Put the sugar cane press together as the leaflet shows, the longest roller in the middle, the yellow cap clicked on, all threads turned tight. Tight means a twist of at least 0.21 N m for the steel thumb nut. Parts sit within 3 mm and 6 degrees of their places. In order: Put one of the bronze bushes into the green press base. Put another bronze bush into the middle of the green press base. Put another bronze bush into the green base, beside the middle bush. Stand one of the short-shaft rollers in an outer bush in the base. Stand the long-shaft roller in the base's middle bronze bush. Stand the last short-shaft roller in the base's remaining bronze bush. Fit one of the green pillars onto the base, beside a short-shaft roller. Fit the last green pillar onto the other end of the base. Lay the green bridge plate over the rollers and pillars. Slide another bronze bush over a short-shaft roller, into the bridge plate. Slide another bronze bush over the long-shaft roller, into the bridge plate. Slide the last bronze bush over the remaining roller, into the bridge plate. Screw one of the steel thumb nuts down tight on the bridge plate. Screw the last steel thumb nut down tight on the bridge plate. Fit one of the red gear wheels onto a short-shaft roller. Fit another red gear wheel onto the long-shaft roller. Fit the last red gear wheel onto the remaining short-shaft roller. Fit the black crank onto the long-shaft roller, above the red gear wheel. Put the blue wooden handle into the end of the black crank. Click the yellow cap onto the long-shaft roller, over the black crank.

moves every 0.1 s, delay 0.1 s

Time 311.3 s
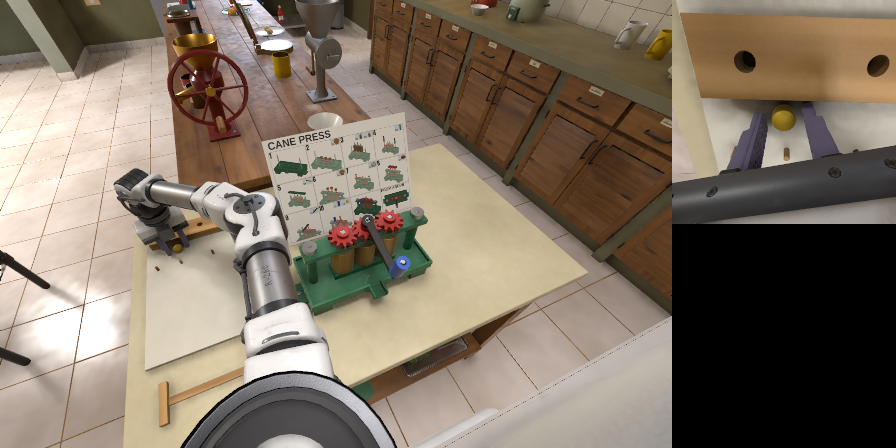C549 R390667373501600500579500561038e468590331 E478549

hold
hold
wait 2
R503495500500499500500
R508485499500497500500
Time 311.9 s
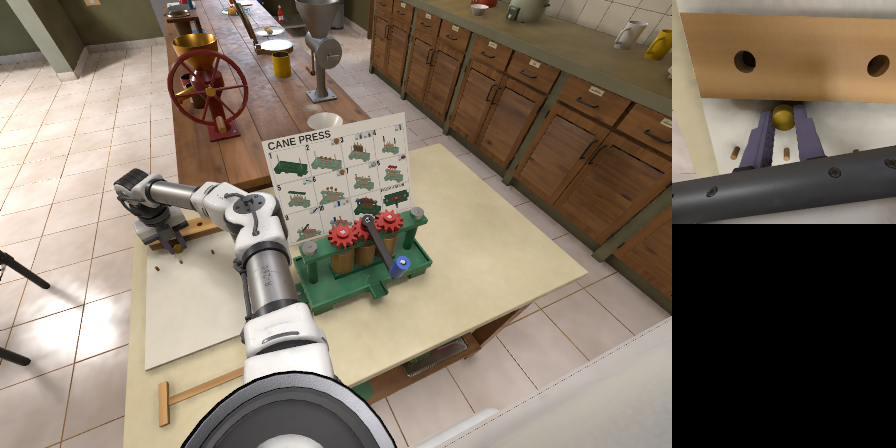C549 R390667373501600500579500561022e468590331 E478549

R519476498500493500500
R532472496500489500500e542488511
R543470496500487500500e553490510
R548470495500486500500e554488508
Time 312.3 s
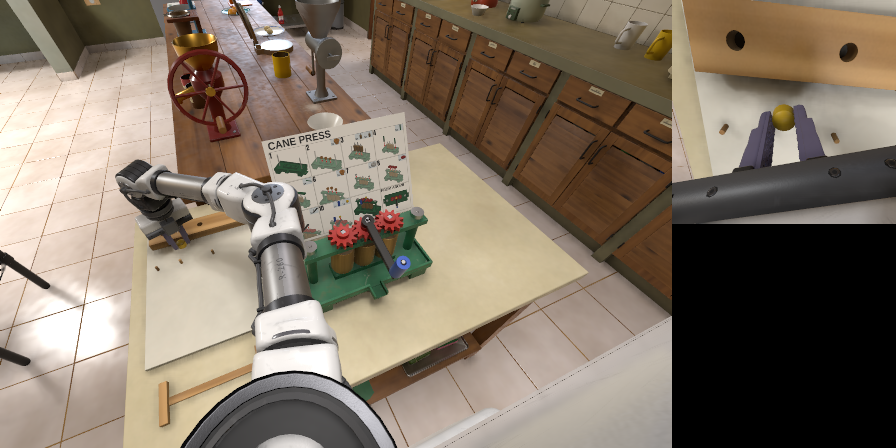C549 R397658372500600500573500568022e478586334 E478549

R549471494499485500500
R549472493499485499500
R549472494499485499500
R550471494500485499500
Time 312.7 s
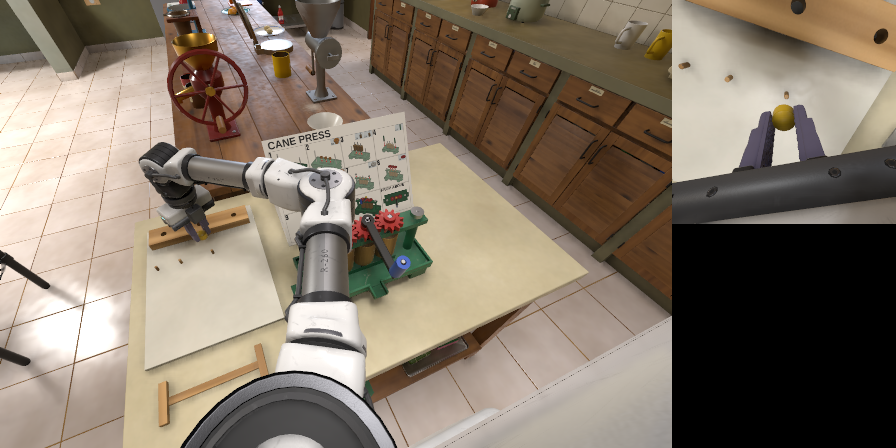C549 R416646370500600500558500581022e500581336 E478549

R550472494500485500500
R550472493499485500500
R550473494499485500500
R550474494499485499500
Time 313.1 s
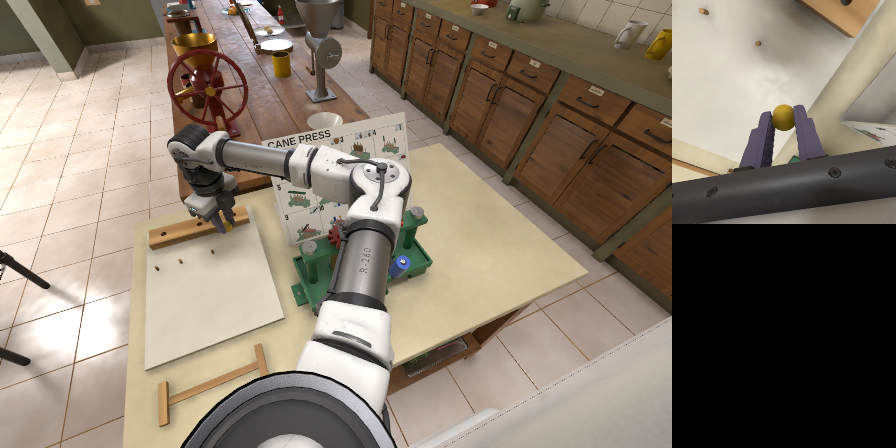C549 R436634367499600501540500592022e520574333 E478549

R551476494500485499500
R552478494500485499500
R553480494500485500500
R553481494499486500500
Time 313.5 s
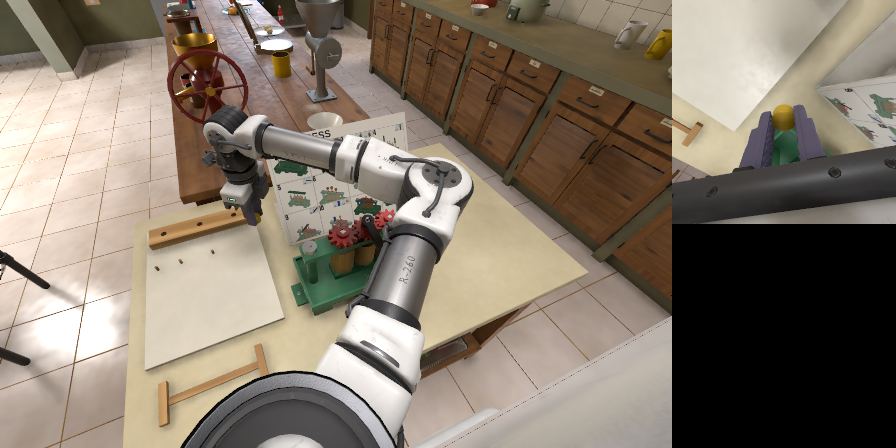C549 R457624365500600501520499598022e538569325 E478549

R553483494499486500500
R554485493500486499500
R555487493500485499500e534500469
R555487494500485499500
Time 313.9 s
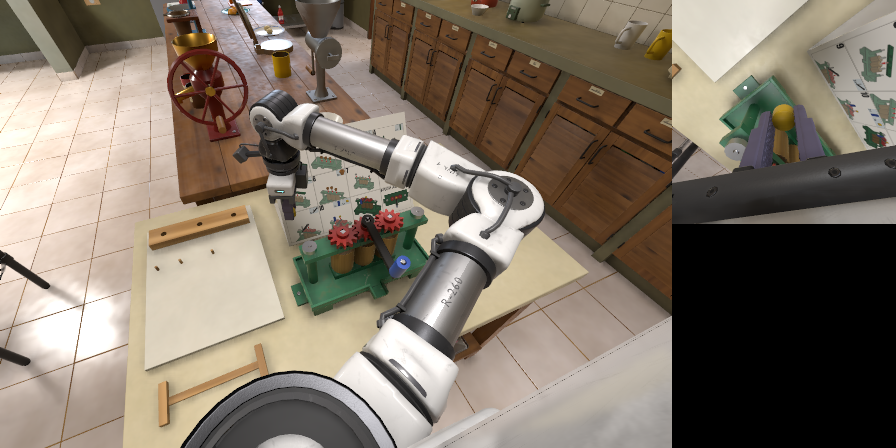C549 R479617362499600500499500600022e554567313 E478549

R555487494499485500500
R555487494499486500500
R553488493500486500500e525484462
R552489494500486499500e522483463
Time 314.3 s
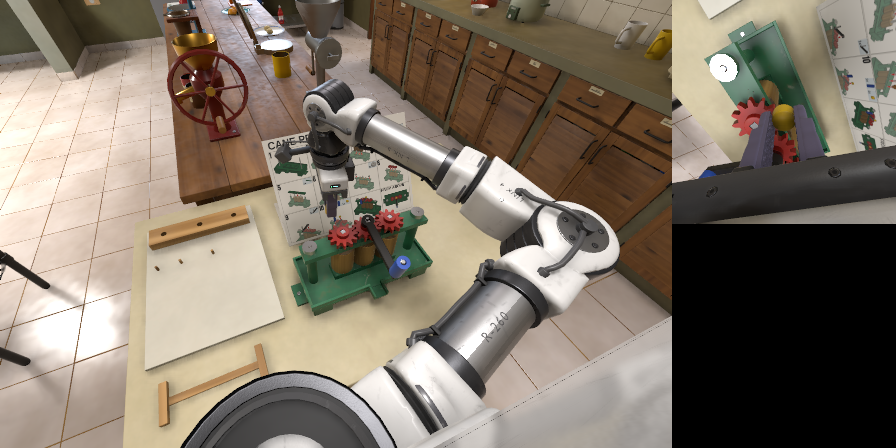C549 R501612359499600500479500598022e567567299 E478549

R544493495500488499500e516491471
R532500497500491500500e511501480
R518504498500495500500e506503489
R508503499
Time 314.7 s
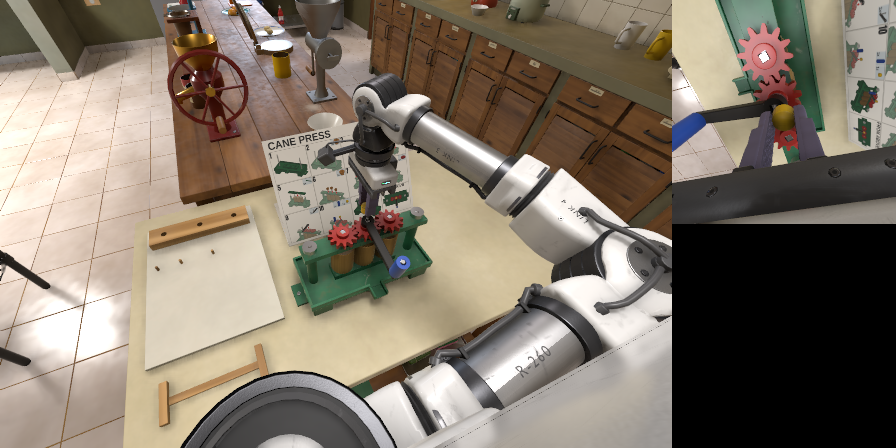C549 R519609357499600500463500593022e574563287 E478549

hold
hold
hold
R495501497
R492502493
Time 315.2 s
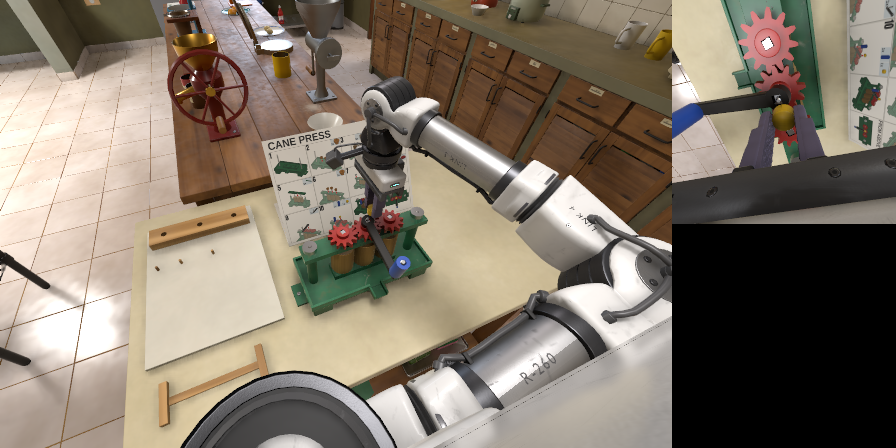C549 R521610357500600500461500592022e575564285 E478549

R493503494
R497504498
R499504500
R500504500
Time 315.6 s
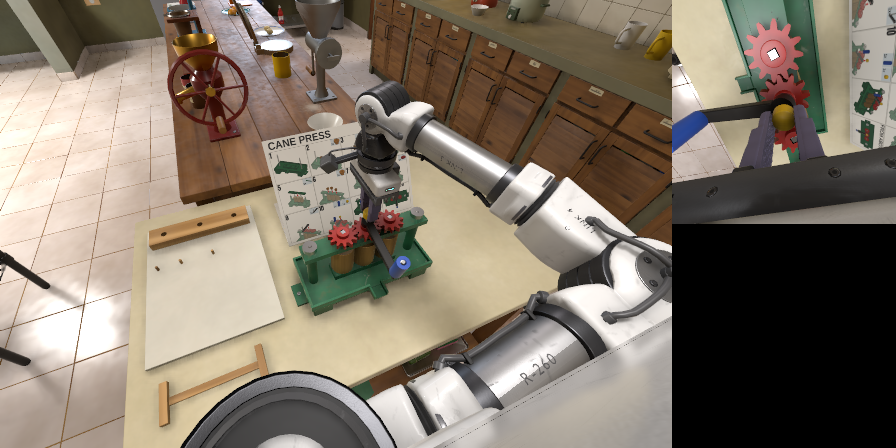C549 R519611355500600500461500592022e575564285 E478549

R500504500
R500504500
R500503500
R500504500
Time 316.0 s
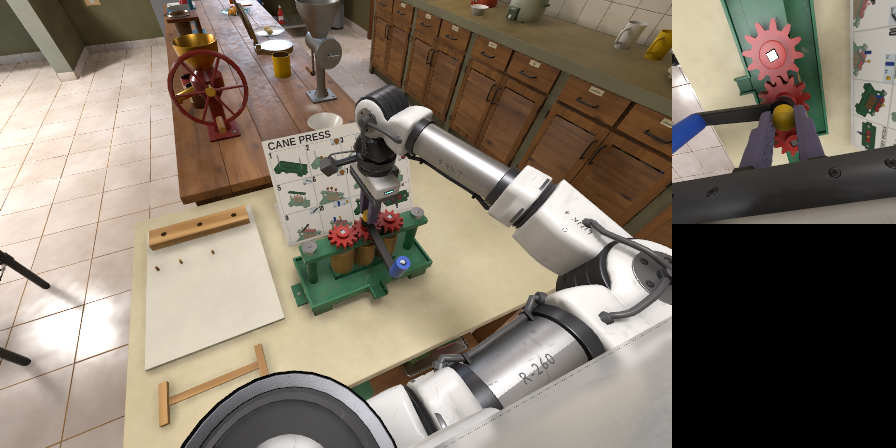C549 R519613355500600500461500592022e575565285 E478549

R500505501
R500508501
R501510501
R501512500
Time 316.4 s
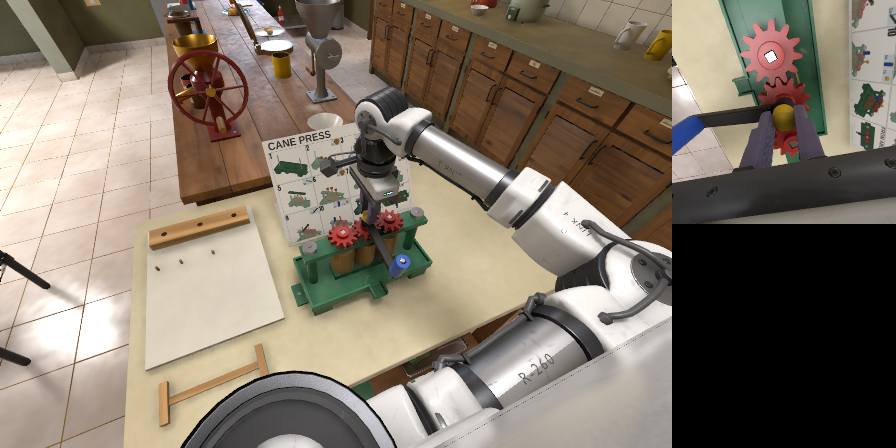C549 R518613356499600501461499592022e575566286 E478549

R501513500
R501515500
R501514500
R501516500
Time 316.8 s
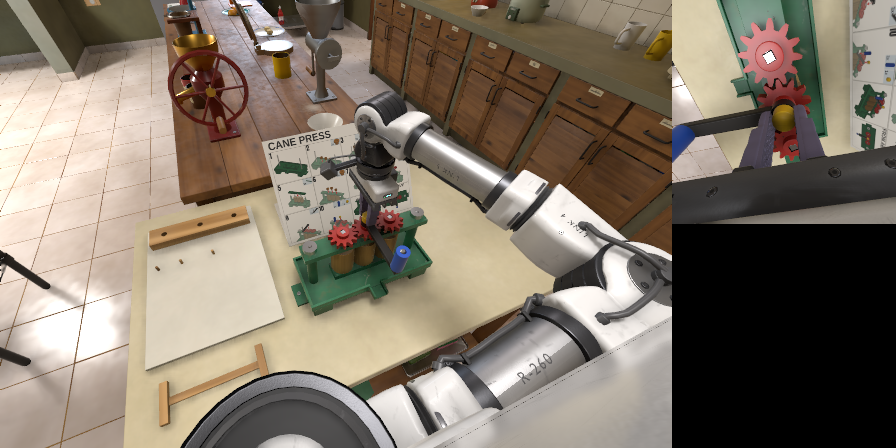C549 R518615356499600501461499592022e575567286 E478549

R501518500
R501519500
hold
hold
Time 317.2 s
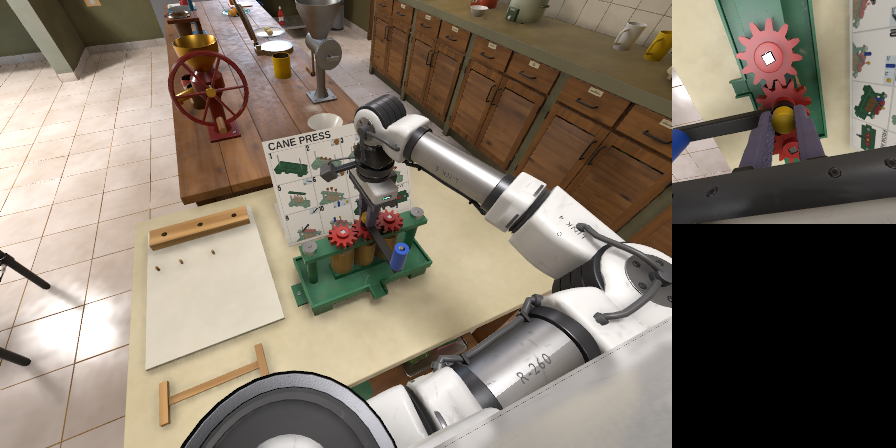C549 R518616356499600502461498592022e575567286 E478549

R501509499
R501503499
R501500499
R501499499
